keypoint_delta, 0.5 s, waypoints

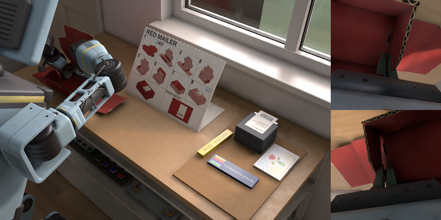R -318 977 1301, 15 99 -4, -77 15 62, 6. L -483 992 1449, 19 96 21, -77 1 64, 2. Base. Camera 1009, 0 64 77, 100 0 0

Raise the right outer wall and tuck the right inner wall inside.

R507498498484503511493499503 L503519501492501502499502496 B500500500
